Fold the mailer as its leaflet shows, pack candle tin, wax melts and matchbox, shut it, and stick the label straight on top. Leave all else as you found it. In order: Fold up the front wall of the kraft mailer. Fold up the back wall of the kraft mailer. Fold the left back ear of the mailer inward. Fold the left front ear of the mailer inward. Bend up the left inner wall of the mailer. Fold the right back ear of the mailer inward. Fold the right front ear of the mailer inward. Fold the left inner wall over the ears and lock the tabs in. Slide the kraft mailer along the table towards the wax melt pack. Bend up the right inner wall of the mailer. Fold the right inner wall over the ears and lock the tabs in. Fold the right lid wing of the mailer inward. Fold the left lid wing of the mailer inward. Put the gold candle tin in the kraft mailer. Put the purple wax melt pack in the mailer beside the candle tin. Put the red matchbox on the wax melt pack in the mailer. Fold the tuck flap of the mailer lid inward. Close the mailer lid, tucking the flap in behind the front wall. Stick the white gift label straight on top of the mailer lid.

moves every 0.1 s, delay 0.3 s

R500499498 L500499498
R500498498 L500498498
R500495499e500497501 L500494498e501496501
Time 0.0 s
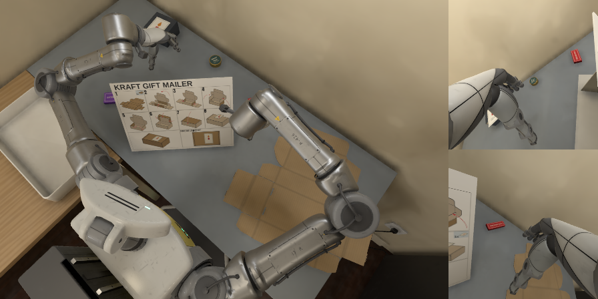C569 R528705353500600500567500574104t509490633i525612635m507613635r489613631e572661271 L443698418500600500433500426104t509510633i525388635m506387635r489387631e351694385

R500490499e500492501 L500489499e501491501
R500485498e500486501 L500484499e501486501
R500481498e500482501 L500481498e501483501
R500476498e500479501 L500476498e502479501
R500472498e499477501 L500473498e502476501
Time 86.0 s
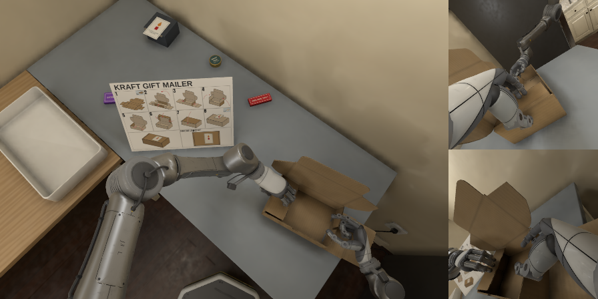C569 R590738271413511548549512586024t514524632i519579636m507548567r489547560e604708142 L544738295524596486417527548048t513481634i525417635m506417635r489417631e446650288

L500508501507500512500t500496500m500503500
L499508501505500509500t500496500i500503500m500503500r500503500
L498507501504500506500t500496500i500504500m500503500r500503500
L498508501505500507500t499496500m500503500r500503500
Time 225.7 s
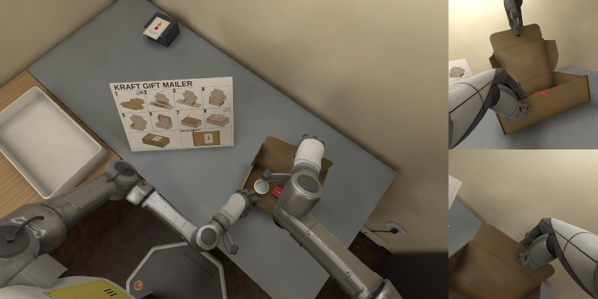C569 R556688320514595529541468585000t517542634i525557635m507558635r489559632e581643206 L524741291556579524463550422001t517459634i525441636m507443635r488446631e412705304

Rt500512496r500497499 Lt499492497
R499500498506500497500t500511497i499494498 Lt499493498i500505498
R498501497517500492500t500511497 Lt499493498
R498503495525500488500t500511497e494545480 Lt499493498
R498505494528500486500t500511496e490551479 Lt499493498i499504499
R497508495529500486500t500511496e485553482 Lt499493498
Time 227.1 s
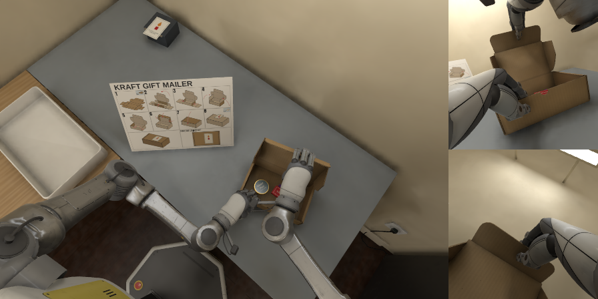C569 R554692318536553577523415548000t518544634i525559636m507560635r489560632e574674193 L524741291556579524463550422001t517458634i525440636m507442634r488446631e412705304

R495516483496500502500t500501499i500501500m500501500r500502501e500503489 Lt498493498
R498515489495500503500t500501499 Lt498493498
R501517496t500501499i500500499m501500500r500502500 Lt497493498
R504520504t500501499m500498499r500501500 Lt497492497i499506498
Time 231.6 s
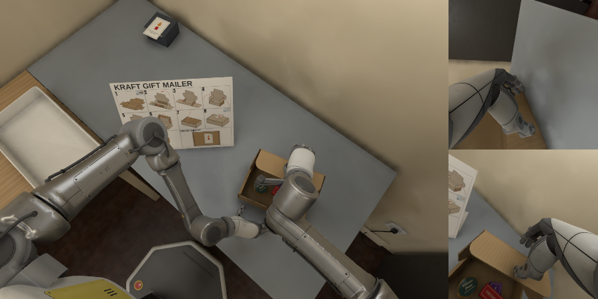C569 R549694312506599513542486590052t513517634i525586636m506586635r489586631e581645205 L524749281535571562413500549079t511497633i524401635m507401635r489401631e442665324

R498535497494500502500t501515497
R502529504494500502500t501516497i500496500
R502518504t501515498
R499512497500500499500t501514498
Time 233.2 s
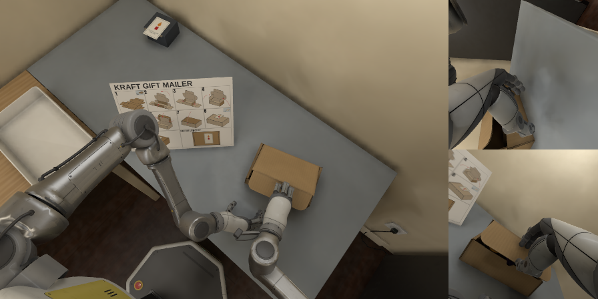C569 R541724293522585547536448577031t516532632i524577634m506582635r489581631e572679181 L513746285534571562412500548074t511494633i524404635m507403635r489402631e434663329

R499502495492500504500t498491502i500503501r500501500
R499499496487500507500t497485502i501508501m500505501r500504500 L498499501
R499500496485500507500t498491502i501504501m500501501r500499500
R497502495485500507500t499492501i500506501m500503501r500502500
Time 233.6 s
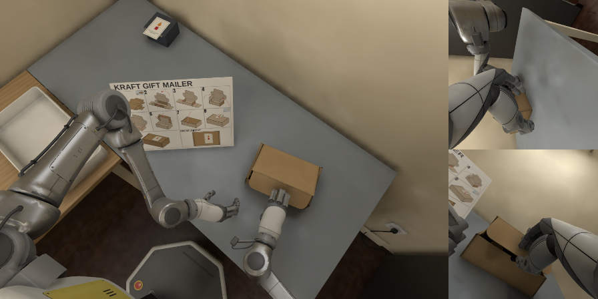C569 R540729292527577558532436570022t516537632i524572634m506577634r489578631e568685176 L495739294534571562413500548069t512491634i524407636m507405635r489405631e417654338

R496504494487500506500t500498500m501500500r499500500
R496507494490500504500t499495500i500507500m500504500r500504500
R497511495493500503500t499493500i500509500m500507500r500507500e503496506
R497513496t499492500i500511499m500508500r500508500e500501504
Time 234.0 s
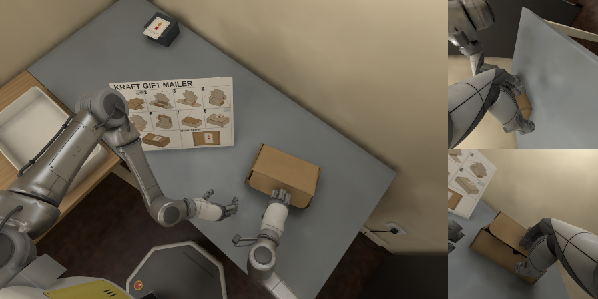C569 R539730289519590540538455581040t514523634i525579636m506579635r489580631e571680178 L494739294534571562412500548069t512492634i524406636m507406635r489405631e417654338

R498512497i500509499
R498510498
R499507499
R499505500i500501500
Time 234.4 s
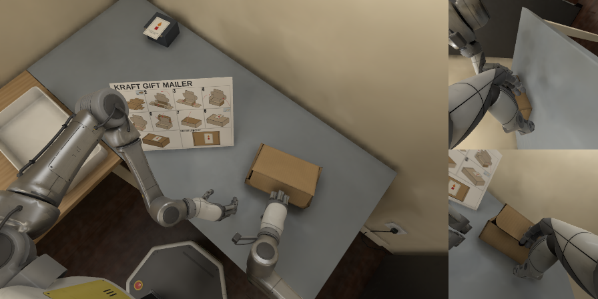C569 R538734287514594531540466585053t513517634i525587636m506585635r489585631e572678180 L494739294534571562412500548069t512492634i524406636m507406635r489405631e417654338

R499503500i500499500
Ri500496501
Ri500495501
hold
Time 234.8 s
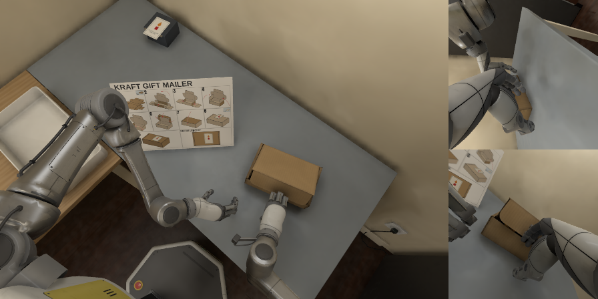C569 R537738286514594531540466585061t512513634i525594635m507588635r489589631e571680179 L494738294534571562412500548069t512492634i524406636m507406635r489405631e417654338

Ri500498500
R499498498m500501500 L499497501498499499500
R495491489 L496486509490494496500
R491482481t500498500i500502500m500503500r500502500 L492474519481488493500e458484512
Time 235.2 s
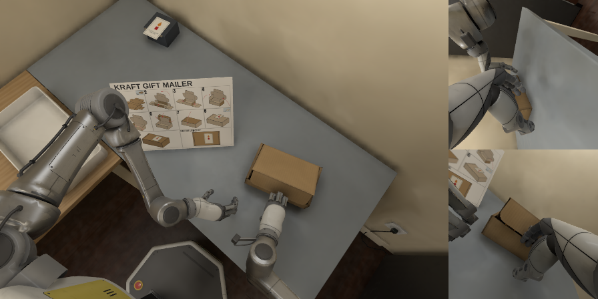C569 R537739286514594531540466585060t512513634i525590636m507588635r489589631e571681179 L494738294534571562412500548069t512492634i524406636m507406635r489405631e417654338

R489470481501498499500t499495500i500505500m500506500r500505500e508486489 L488467524476485490500e447481512
R491460487503495498500m500504500e512479490 L487466525476485489500
R494454495508487497500e515471485 L488467526476485488500
R496453501513479497500e515466477 L489467526477484487500
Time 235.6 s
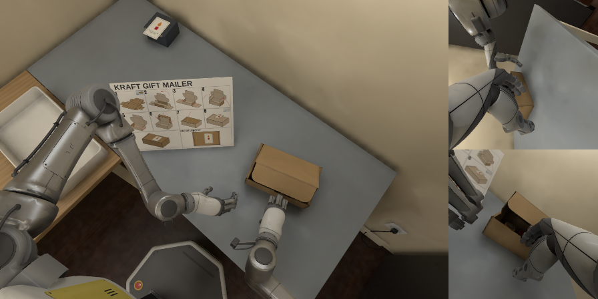C569 R536735282514594531540466585060t512513634i525589636m507590635r489589631e572680176 L493734298533577555409510540069t512492634i524406636m507406635r489405631e409651341

R497454505516475497500e513466472 L488468525478484485500
R498458505516475497500 L488468524480484483500
R498474502510483498500 L487469524480484482500
R499490500 L488472522482485482500
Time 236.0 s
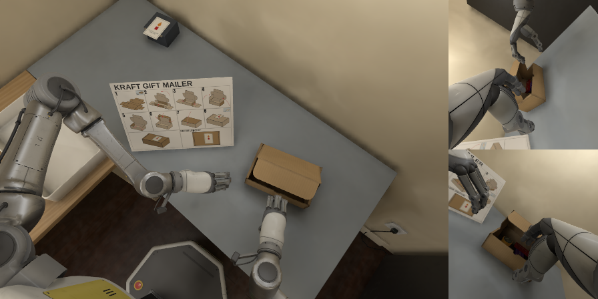C569 R533718280511590543524455586069t512508634i525593636m507594635r489594631e577669170 L488720308536587534407535511069t512492634i524406636m507406635r489405631e386645342

L492483514489491488500
L497493506496496495500
hold
hold
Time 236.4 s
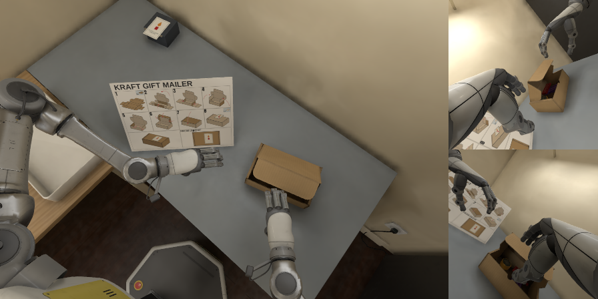C569 R532706282502582557502443582069t512508634i525593636m507594635r489594631e579661162 L484707317551584519419554479069t512492634i524406636m507406635r489405631e365646338

hold
hold
hold
hold
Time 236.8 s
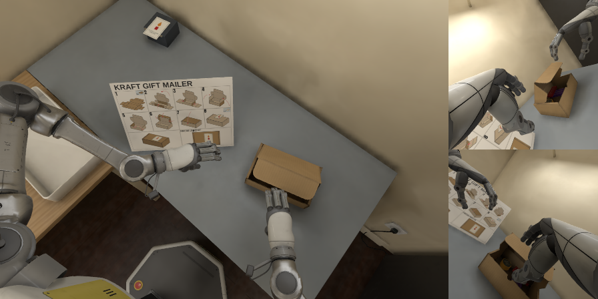C569 R532706282502582557502443582069t512508634i525593636m507594635r489594631e579661162 L484706319554582518422557474069t512492634i524406636m507406635r489405631e363647337

L500500499
L500500498
L500500498
hold
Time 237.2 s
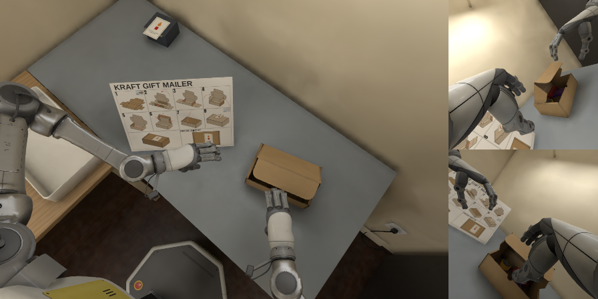C569 R532706282502582557502443582069t512508634i525593636m507594635r489594631e579662162 L484706319554582518422557474069t512492634i524406636m507406635r489405631e363647337

hold
hold
B502503497
B508511489
B518523478
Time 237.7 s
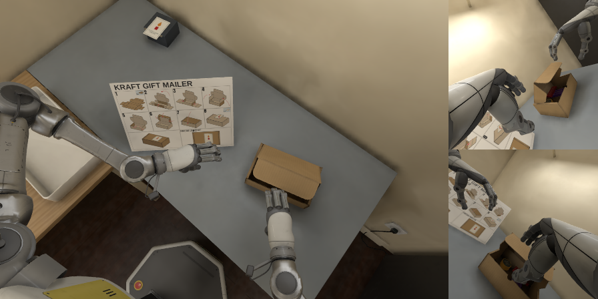C569 R532706282502582557502443582069t512508634i525593636m507594635r489594631e579662162 L484706318554582518422557474069t512492634i524406636m507406635r489405631e363647337

R499500502 B527535468
B533543460
B536547456
B537547455
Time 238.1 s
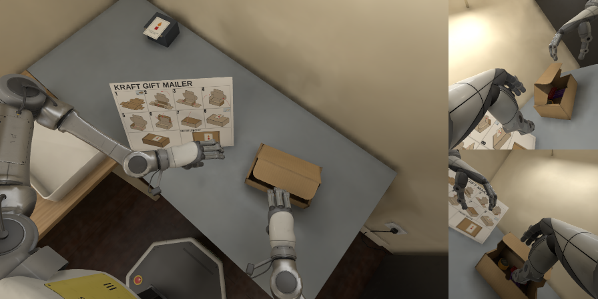C569 R534706284504582557506442582069t512508634i525593636m507594635r489594631e577662163 L487706322555582517421557478069t512492634i524406636m507406635r489405631e366647344

B534544458
B529537465
B520527475
B511514486
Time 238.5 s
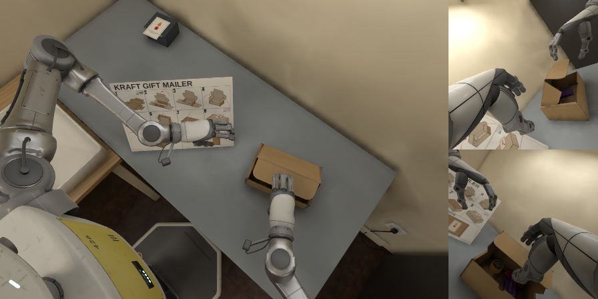C569 R537706295510582556515443581069t512508634i525593636m507594635r489594631e566661168 L495706338556582510419557486069t512492634i524406636m507406635r489405631e378647373

hold
hold
hold
L500500501
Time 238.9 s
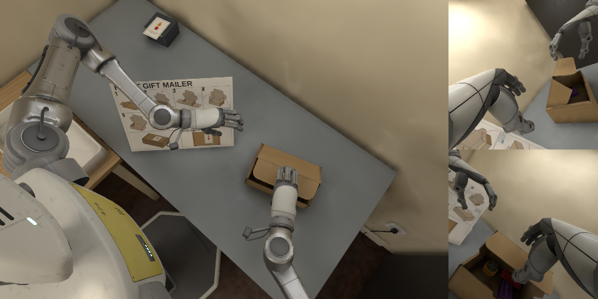C569 R541706301515582555521443580069t512508634i525593636m507594635r489594631e559661171 L502707347557582505418557492069t512492634i524406636m507406635r489405631e388647391

hold
hold
hold
hold
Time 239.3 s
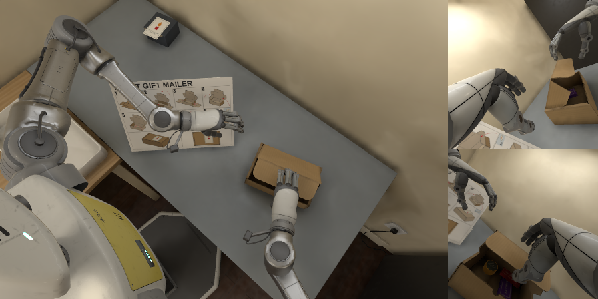C569 R541706299515582555521443579069t512508634i525593636m507594635r489594631e559661171 L502706345557582506418557493069t512492634i524406636m507406635r489405631e389647391

hold
hold
R505483506490503503500t500502500i500498500m500498500r500498500 L525505501498505507500
R510469512479505507500t500501500i500499500m500499500r500497500 L552511502495510514500e556484505
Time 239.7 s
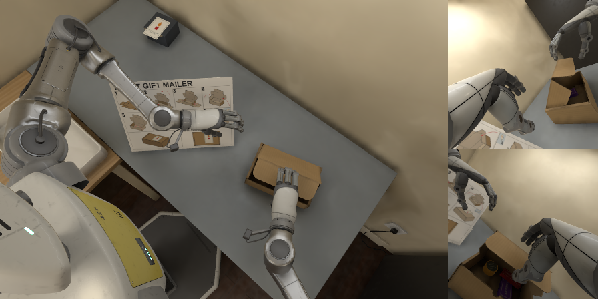C569 R541706299515582555521443579069t512508634i525593636m507594635r489594631e559661172 L502706346557582506418557492069t512492634i524406636m507406635r489405631e388647391

R511470520473506509500t500507500i500497500m500498500r500497500 L567514503494512518500e574476503
R509482525472506509500t500501500i500499500r500499500 L567514502494512518500e578472497
R506496525473506509500t500501500r500499500 L565512500495513518500
R505507521474506509500t500508499i500494500m500496500 L563511500496513518500
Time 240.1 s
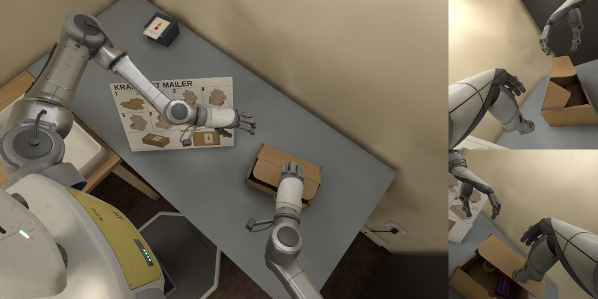C569 R544699302511591539528459587067t512510634i525592636m507592635r489592631e566650179 L515710346546589497411546498069t512492634i524406636m507406635r489406631e399645392

R507518513476506509500t500500499i500499500m500499500 L561511499497512518500
R509522505480505508500t500504500i500497500m500498500 L559511500498511517500
R507516500488504505500t499496500i500502500m500501500 L555514499499510515500
L548518497500508513500
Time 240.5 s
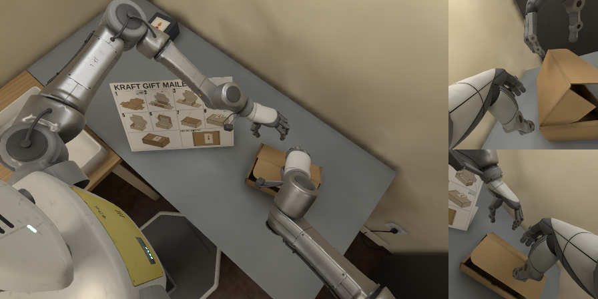C569 R547700311500600502538498593057t513515634i525588636m507590635r489591631e573629204 L541717346520597483403522513069t512492634i524406636m507406635r489406631e431633388

L530524493500505508500
L512529491501503504500
L497536491
L494534492
